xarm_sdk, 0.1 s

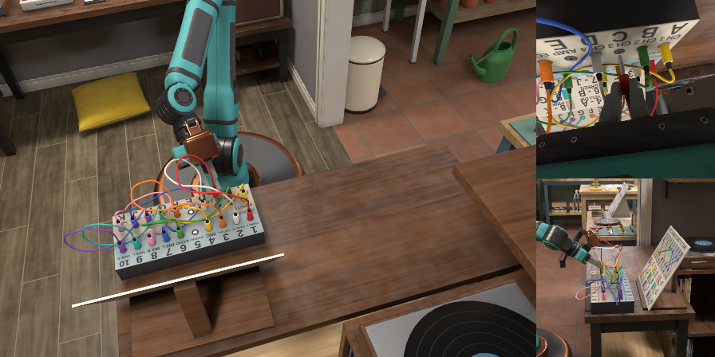R 443 66 908, 69 41 -59, -51 86 0, 12. Camera 1148 280 1726, -67 -7 -74, -5 100 -6
arm.set_servo_cartesian([443.3, 65.8, 908.3, 179.9, 53.7, -149.6])
arm.set_gripper_position(96)

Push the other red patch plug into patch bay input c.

arm.set_servo_cartesian([443.5, 66.0, 895.7, 180.0, 53.7, -149.5])
arm.set_gripper_position(3)
